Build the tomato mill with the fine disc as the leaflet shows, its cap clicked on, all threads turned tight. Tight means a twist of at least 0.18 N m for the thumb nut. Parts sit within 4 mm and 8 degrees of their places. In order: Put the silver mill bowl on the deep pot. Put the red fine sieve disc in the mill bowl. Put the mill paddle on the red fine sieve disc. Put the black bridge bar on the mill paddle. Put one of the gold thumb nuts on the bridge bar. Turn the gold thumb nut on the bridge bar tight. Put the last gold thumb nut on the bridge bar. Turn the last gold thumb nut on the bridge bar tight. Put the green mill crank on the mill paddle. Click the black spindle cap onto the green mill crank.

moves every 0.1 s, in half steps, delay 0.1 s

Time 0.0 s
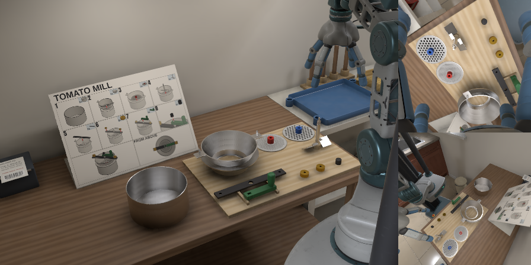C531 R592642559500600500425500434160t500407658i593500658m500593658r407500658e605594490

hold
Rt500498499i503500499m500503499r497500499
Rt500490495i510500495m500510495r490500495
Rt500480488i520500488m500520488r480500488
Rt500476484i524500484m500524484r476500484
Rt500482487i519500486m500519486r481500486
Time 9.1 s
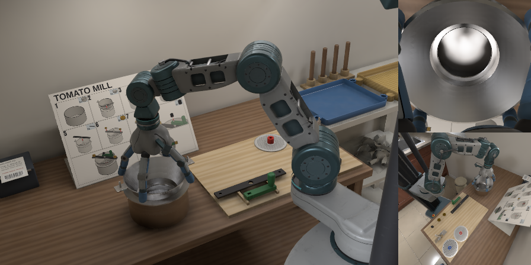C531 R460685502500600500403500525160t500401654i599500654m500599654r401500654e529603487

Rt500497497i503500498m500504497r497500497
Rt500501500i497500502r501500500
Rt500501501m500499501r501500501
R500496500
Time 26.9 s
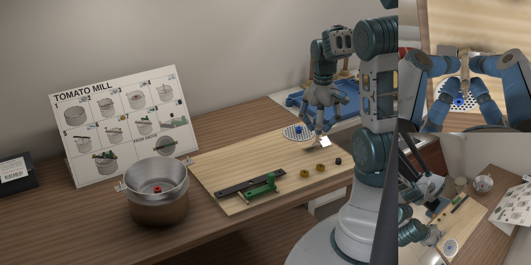C531 R586692567500600500403500525020t500480657i520500657m500520657r481500657e599596503

Rt500504500i496500500m500496500r505500500
Rt500504500i496500500m500496500r505500500
Rt500505500i496500500m500495500r505500500
Rt500505500i496500500m500495500r505500500
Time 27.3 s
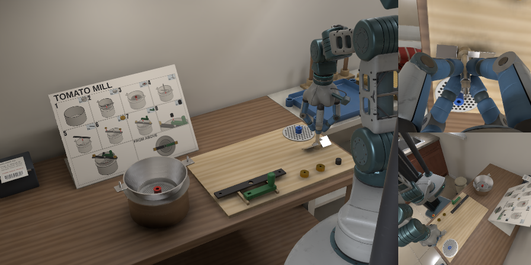C531 R586692567500600500403500525011t500485657i516500657m500515657r486500658e599596503

Rt500501499i499500499m500499499r502500499
Rt500505496i490500495m500490494r510500494
Rt500511493i482500490m500482489r518500489
Rt500514492i478500487m500478487r522500486
R500496500
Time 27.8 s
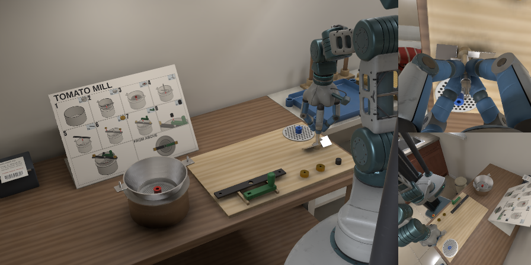C531 R586692567500600500403500525007t500487656i514500657m500514657r488500657e599596503

R500476500
R496450499
R487418493
R472398486
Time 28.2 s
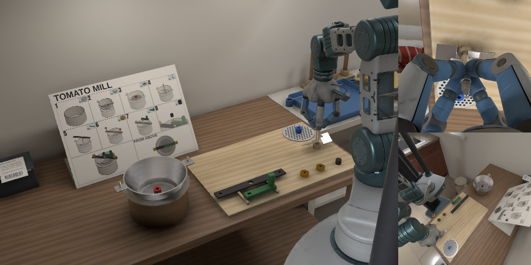C531 R586687566500600500403500525006t500488656i514500657m500513657r489500657e600596501

R446396474500498500500
R421408460
R399430449498498500500
R388450442498498500500
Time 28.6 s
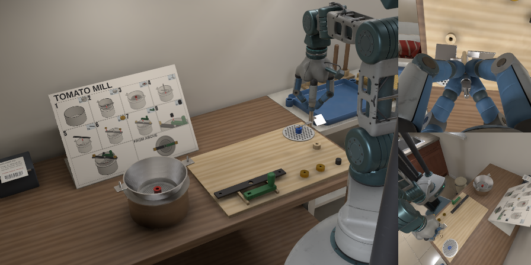C531 R576667561500600501403500524006t500488656i514500657m500513657r489500657e597594492

R380468441e474500486
R378480438498496500500
R378486438
R378490438
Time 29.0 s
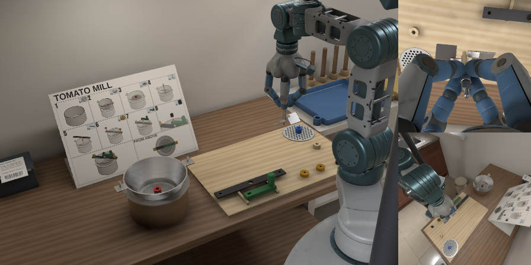C531 R552659549501600500403500522006t500488656i514500657m500513657r489500657e592594489

R378492440500498502500
R380490441
R380490439500496502500
R378490438
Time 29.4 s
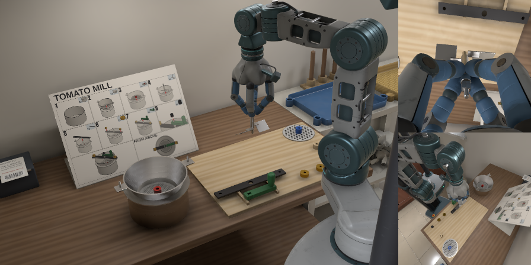C531 R527657536500600500402500521006t500488656i514500657m500513657r489500657e581594489

R378492438
R380492439500498500500
R380492439
R380492441500498502500
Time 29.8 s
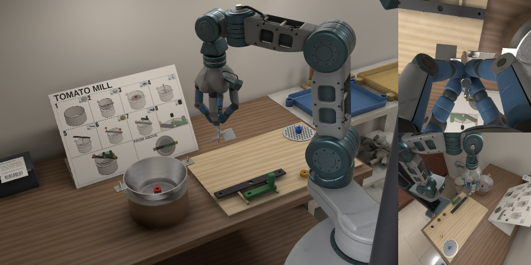C531 R502655523501600500402500519006t500488656i514500657m500513657r489500657e565594490

R380496441500498502500
R380502439500496502500
R382518439t500512494i478500487
R391536445
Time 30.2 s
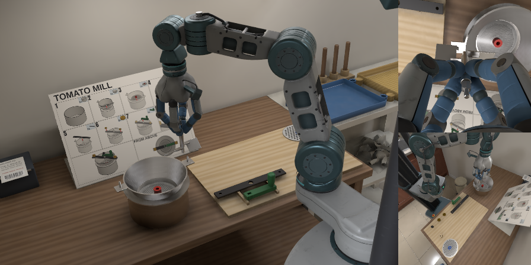C531 R476654510501600500402501518006t500488656i514500657m500513657r489500657e544597488

R428566464500498502500
R467586484
R494578499
R502556502
